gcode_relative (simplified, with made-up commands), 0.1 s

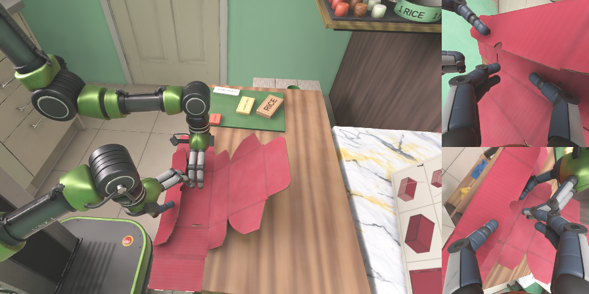R 454 69 78, 46 54 -70, 47 52 71, 62, tips 0 -38 145, 12 40 147, -12 41 147. L 500 137 39, 2 -74 -67, 1 67 -74, 47, tips 0 32 144, 12 -33 147, -12 -33 147. Base. Camera 599 -277 663, -5 66 -75, 100 7 -1

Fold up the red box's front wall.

T1 G91 G1 X-5.3 Y-0.2 Z3.2 A0.0 B0.0 C0.0 S56.5
T1 M100 (thumb) 0.0 6.0 -1.0
T1 M100 (index) 0.0 -5.3 0.0
T1 M100 (middle) 0.0 -5.2 0.0
T2 G91 G1 X0.0 Y0.0 Z0.0 A0.0 B0.0 C0.0 S82.8
